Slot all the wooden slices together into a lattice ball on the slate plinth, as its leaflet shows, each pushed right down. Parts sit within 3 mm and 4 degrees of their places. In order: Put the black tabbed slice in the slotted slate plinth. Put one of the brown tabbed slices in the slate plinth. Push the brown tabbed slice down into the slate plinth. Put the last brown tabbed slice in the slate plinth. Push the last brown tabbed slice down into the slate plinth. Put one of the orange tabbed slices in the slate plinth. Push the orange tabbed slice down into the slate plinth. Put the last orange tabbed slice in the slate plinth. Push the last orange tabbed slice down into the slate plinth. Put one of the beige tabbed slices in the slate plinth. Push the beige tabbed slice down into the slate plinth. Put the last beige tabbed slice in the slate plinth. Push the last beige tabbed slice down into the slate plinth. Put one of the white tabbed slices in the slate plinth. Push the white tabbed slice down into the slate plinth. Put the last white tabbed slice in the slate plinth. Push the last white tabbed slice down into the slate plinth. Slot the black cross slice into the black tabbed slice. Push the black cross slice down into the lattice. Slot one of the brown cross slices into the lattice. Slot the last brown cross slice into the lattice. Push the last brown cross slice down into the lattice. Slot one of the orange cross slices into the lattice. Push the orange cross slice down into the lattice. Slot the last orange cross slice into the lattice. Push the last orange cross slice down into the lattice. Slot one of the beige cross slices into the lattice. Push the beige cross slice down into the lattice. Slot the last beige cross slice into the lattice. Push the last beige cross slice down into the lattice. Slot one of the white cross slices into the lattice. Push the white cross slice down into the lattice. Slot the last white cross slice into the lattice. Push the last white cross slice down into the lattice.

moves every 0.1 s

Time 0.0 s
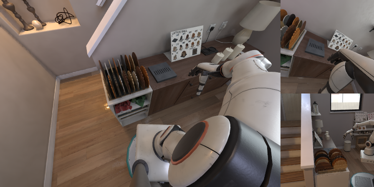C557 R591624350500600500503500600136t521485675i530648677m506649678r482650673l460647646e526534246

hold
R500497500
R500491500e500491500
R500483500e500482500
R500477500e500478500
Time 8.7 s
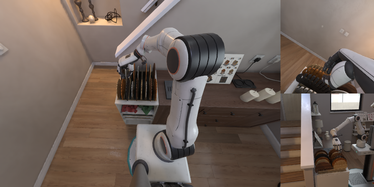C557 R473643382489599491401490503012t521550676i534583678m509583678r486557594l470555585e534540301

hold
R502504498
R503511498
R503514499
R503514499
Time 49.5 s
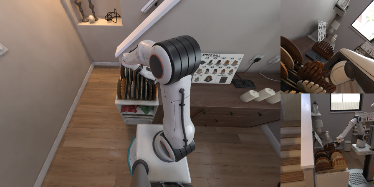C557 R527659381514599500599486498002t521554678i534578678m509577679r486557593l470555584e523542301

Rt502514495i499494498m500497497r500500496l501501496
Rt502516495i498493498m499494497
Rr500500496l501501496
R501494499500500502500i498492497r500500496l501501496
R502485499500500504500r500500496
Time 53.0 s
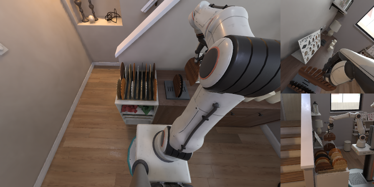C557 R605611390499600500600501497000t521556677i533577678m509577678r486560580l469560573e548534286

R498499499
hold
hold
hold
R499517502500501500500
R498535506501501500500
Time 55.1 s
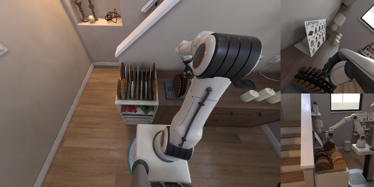C557 R603653392498600501600502496000t521556677i533577678m509577678r486560580l469560573e551539299

hold
R500500498
hold
R500500498
R500500497
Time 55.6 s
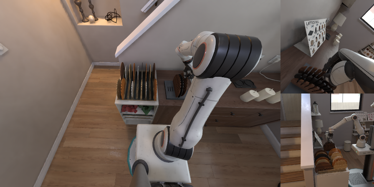C557 R603654392498600501600502496000t521556677i533577678m509577678r486560580l469560573e551539299

R500502498
R500503499
R500503499
R500503499
hold
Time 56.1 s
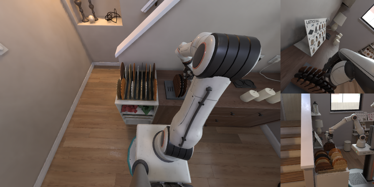C557 R603656392498600501600502496000t521556677i533577678m509577678r486560580l469560573e551540300

hold
hold
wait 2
R500498498
hold
hold
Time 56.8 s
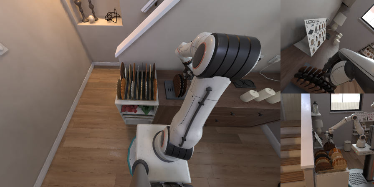C557 R603656391498600501600502496000t521556677i533577678m509577678r486560580l469560573e551540300

hold
R500500499500500499500
R499502499
R498503499500501499500
R497502499500501498500
R497502500
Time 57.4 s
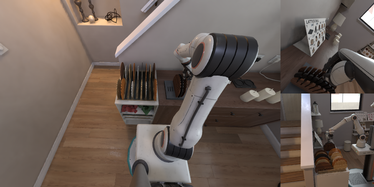C557 R602657392501600501600499495000t521556677i533577678m509577678r486560580l469560573e550540301

R498502499
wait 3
Rt501507498i499497499m500497499
Rt501500500i500499500m500499500
Rt500499500i500501500m500501500
R500500499t500499500i500502500m500502500
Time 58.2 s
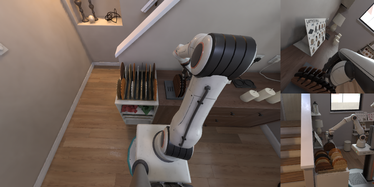C557 R602658392501600501600499495003t521554677i534578678m509578678r486560580l469560573e550540301

Rt500499500i500503500m500503500
Rt500498500i500503500m500503500
R500499499t500497500
hold
Ri500501500r500500501l500500501
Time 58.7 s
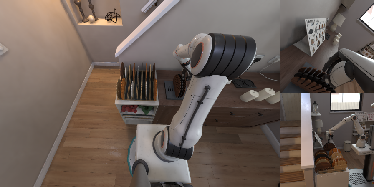C557 R602658392501600501600499495009t520551677i533581678m509582678r486560580l469560573e550540301

Rm500499500
R500496499
R500490499
R500485499
R500484499m500501500r500499503l501497504
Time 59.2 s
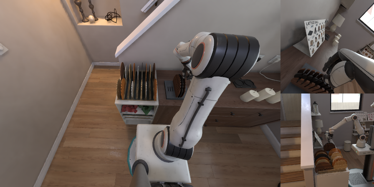C557 R602654392501600501600499495009t521551677i533582678m509581678r486560581l468560574e550540300

R502488499499499499500t501500500l500499504
R506495498499498497500r500498508l501497507
R506501498499498497500r500499506l500500504
R503506499r499500505
R501507499r500500503l501500502
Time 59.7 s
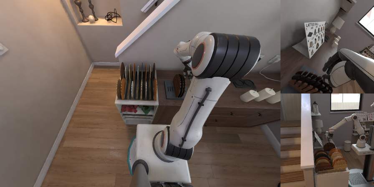C557 R604653391504600500600496497009t521551677i533582678m509582678r486558590l469557581e550539300

R500506499r500499504l501500502
R500503499r500500503
Rr500499502l500499502
Rt500499500
hold
Rl501499501
R497492498t500495501i500502500m500502500
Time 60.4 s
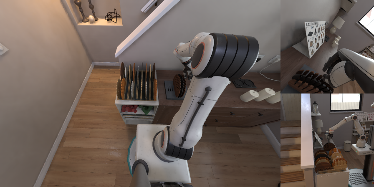C557 R604654392504600500600496497007t521553676i533582678m509582678r486557594l469556584e550540300

R494475497
R482469496t500497500
R463480494
R451494492t500501500
R447499491
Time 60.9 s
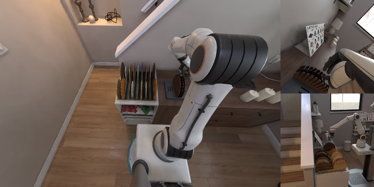C557 R590645389505600500600495497014t521549677i533584678m509584678r486557594l470555585e545536293

R447500491
R448501491
R447500491
R447500491
R449502491
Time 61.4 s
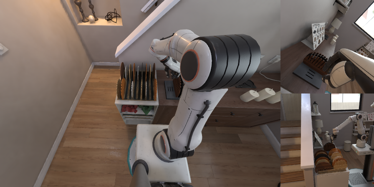C557 R561645385506600501600494497013t521549677i533584678m509584678r486557594l470555585e539535290

R450505491
R452508491499499502500
R456512492
R469511494
R485506497
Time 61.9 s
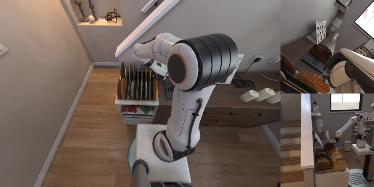C557 R538649381506600500600494498013t521549677i533584678m509584678r486557594l470555585e532537292

hold
hold
hold
hold
R500507499
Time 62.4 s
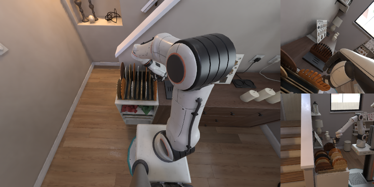C557 R537650380504600500600496498013t521549677i533584678m509584678r486557594l470555585e532537292

R501514499
R501518499
R501517500
R501517499
R501515499
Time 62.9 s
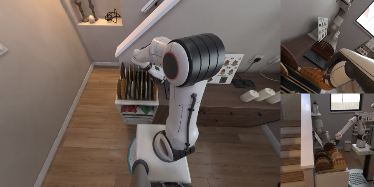C557 R537659381504600500600496498013t521549677i533584678m509584678r486557594l470555585e531539296

R501509499
hold
hold
hold
hold
R500499499t500504500i500496500m500497500
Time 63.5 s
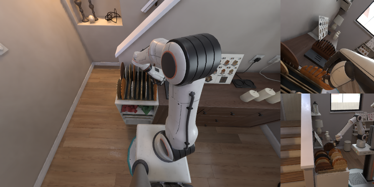C557 R537661381504600500600496498013t521550677i533583678m509584678r486557594l470555585e530539297

Rt500506500i500494500m500495500
Rt500506500i500494500m500495500
Rt500506500i500494500m500495500
R501498499t500501500i500499500m500495500
R501490499t500504499i500497499m500499499
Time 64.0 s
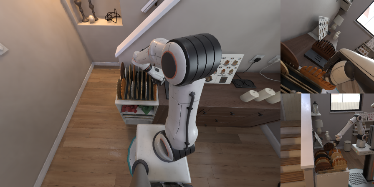C557 R537661380504600500600496498002t521554678i534578679m509577679r486557594l470555585e530539297

R501480499t501510497i499495498m500497498r500501498l500501498
R501471499t502515495i498493497m499496497r500500496l501500496
R501465499t502516494i498492497m499494497r500500496l501501496
R500456499t502516495i498491497m499493497r500500496l501501496
R501449499t502515495r500500496l501501496
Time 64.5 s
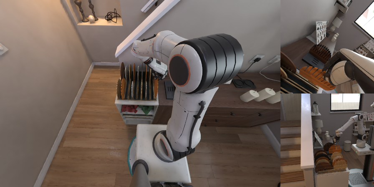C557 R537641380504600500600496498000t521556677i534577678m509578678r486557588l470557579e533536289

R505446500r500500496
R513450501i498492497r500501496l500501497
R527459503500500501500r499501496l500501497
R541470505
R551478507500500501500r499501497l500501497
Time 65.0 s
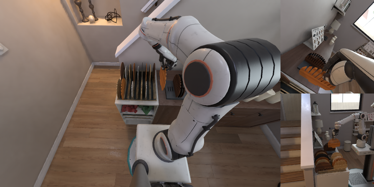C557 R550619383503600500600497498000t521556677i534577678m509577678r486557583l470558575e538533281

R553484507500501501500
R554486508500500501500
R554488507r500502498l500501499
R555490507501500500500
R555492507501501500500
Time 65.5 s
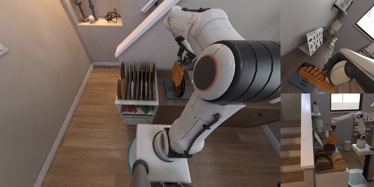C557 R579613387499600500600501498000t521556677i534577678m509577678r486560580l469560572e543533281

R556495508501501500500r500502499
R556498508501500500500
R554500507501500500500
R551499506501500500500
R533499504
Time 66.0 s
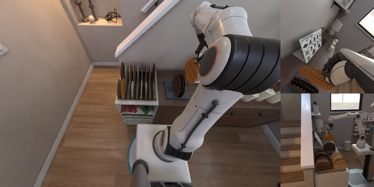C557 R607612391496600499600504498000t521556677i534577678m509577678r486561579l469560572e549535288

hold
hold
R499499499
R500503499
R501518499500502499500
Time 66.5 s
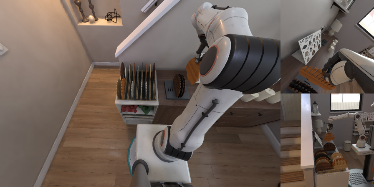C557 R608613392498600500600502498000t521556677i534577678m509577678r486561579l469560572e550535289

R502533498500503499500
R502541499
R501541499
R499541499501501500500
R499540499
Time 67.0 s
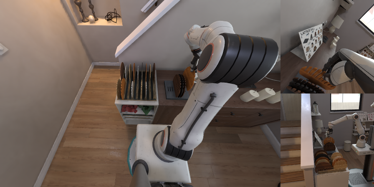C557 R608636392498600500600502495000t521556677i534576678m509577678r486561579l469560572e551537294

R499539499
R499537498
R499527499
R500518499
R500513499
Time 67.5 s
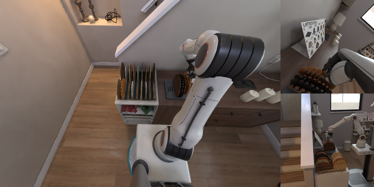C557 R608652392498600501600502495000t521556677i534576678m509577678r486561579l469560572e552540300

R500511498
R500505498
hold
R500498499
hold
hold
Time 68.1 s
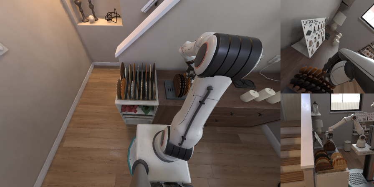C557 R608655392498600501600502495000t521556677i534576678m509577678r486561579l469560572e553540301

R500500498
R500501498
R500502498
R499503498
R499504499
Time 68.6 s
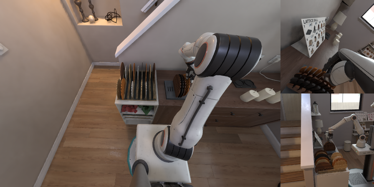C557 R608656391498600501600502495000t521556677i534576678m509577678r486561579l469560572e553540301

R500503499
hold
R500500498
hold
R500499499
hold
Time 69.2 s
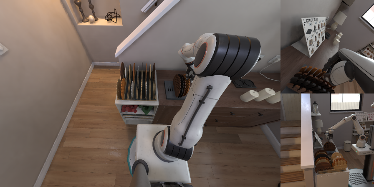C557 R608657391498600501600502495000t521556677i534576678m509577678r486561579l469560572e553541301

R499500499499499499500
R498501500
R498502500
R498502500500500499500
R498501499
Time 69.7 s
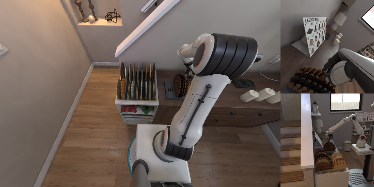C557 R607659392499600500600501495000t521556677i534577678m509577678r486561579l469560572e553541303

R498501500500500499500
hold
hold
hold
R500499498t502512497i499494498m500495498
Rt501504499i500498499m500498499
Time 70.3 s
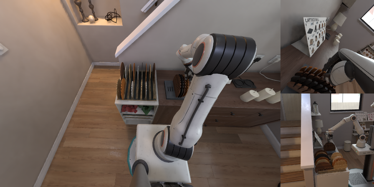C557 R607659392500600499600500495000t521556677i534577678m509577678r486561579l469560572e553541303

Rt500499500i500501500m500501500
Ri500501500m500501500
Rt500498500i499502500m500502500
Rt500498500i500502500m500503500
Rt500496500i500504500m500504500
Rt500497500i500503500m500502500
hold
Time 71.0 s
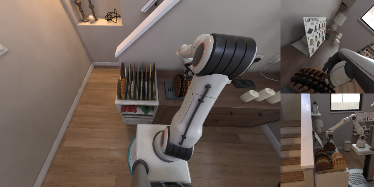C557 R607659392500600499600500495009t521551677i534582679m509582678r486561579l469560572e553541303

Rt500499500
R500498499
R499493499
R499488499
R500485499
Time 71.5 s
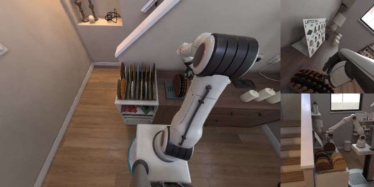C557 R607656392500600500600500496010t521550677i534582679m509582678r486561579l469560572e552541302

R501487498500500499500r500499502l500499502
R504493498500499497500t501500500r500497509l501497507
R505499498500498496500t501501500r500498506l500498505
R504504498r500496506l501498507
R501506499r500497505l501499506
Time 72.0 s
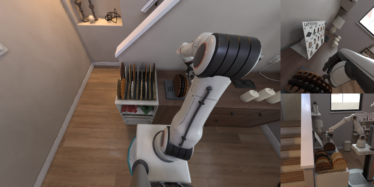C557 R609655391504600500600496497009t521551677i534582679m509582678r486557588l469556580e552540301

R500506499
R500504499r500500503
Rt500499500r500501502l500500501
R500502499r500501502
Rt500498500
hold
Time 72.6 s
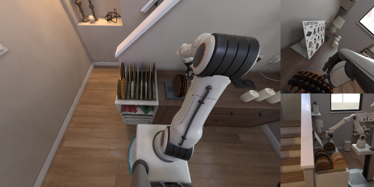C557 R609656391504600500600496497008t521553676i534582679m509582678r486557593l469556584e552540301

R499499498t500495500i500502499m500502499r500501501
R498483498500498500500m500502500
R494466499500496500500t500495500i500501500m500501500
R485468499499490502500t500499500
R477483498497485503500t500501500
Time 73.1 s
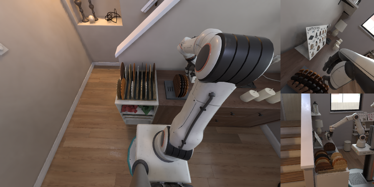C557 R604645391502600499600498509015t521547676i534584678m509584678r486557594l469556584e550537295

R474493498496482503500
R473496498497482504500
R473497498497482504500
R473498498497482504500l501500501
R473498499497482504500
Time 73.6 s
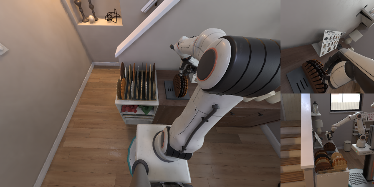C557 R589644390499600492591505542013t521549676i534583678m509583678r486557594l470556585e547534286

R473498499497482505500
R473498498497482505500
R473498498497482504500
R473498499497482504500
R472498499497482505500
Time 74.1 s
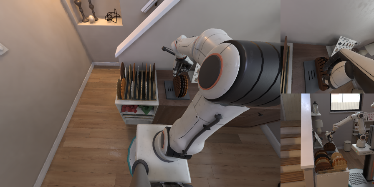C557 R574643389497599484570514570013t521549676i534583678m509583678r486557594l470556585e545533280

R473498499498482505500
R472498498498482505500
R472498498498482505500
R471498499498482504500
R471499498498482504500
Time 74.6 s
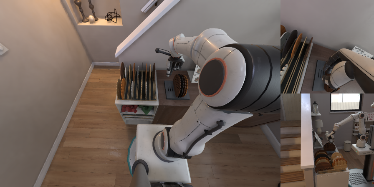C557 R560642389497598479544520587013t521549676i534583678m509583678r486557594l470556585e544532277

R471499498499482504500
R470499498499482505500
R470499498499482505500
R469499498499482504500
R470500498500482504500
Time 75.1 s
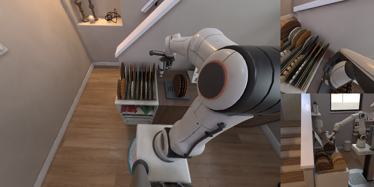C557 R542642387500597475507524597013t521549676i534583678m509583678r486557594l470556585e543532276

R469500498500481505500
R469500497500482505500
R469500497501482504500
R468500497501482504500
R468500497501482505500
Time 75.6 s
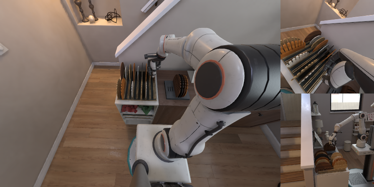C557 R524642386504597477471523593013t521549676i534583678m509583678r486557594l470556585e542532277

R469501498502482505500
R469501498502482505500
R468500497502483505500
R468501497503483505500
R468501496503482504500
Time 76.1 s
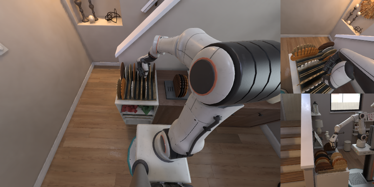C557 R507643385505598483440517578013t521549676i534583678m509583678r486557594l470556585e541533280

R468501496503482504500
R468501497503483505500
R468502497503482505500
R468501497503482505500
R467501496503482505500
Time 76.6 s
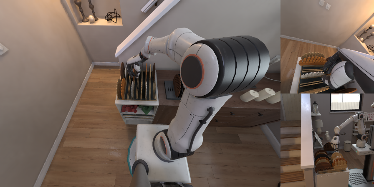C557 R489644384504599490416509553013t521549676i534583678m509583678r486557594l470556585e538534285

R468501497503483505500
R468502497503482505500
R469503497503482505500
R469505496503482505500
R469507497503482505500
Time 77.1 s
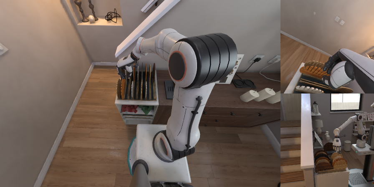C557 R471646383500600497402500522013t521549676i534583678m509583678r486557594l470556585e534537293

R470509497503482505500
R473510497503484504500
R484507497502490503500
hold
R501499499
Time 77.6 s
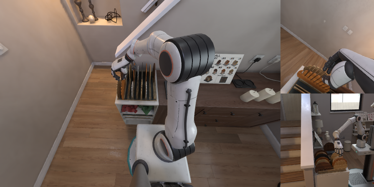C557 R462649382496600500400496502013t521549676i534583678m509583678r486557594l470556585e529540300

hold
R501500499
R504504498
R506509498500501500500
R506512498
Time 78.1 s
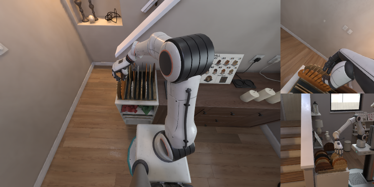C557 R463652382496600500400496503013t521549676i534583678m509583678r486557594l470556585e530541301

R504512499
R503512499
R502513499
R501513499
R501511499
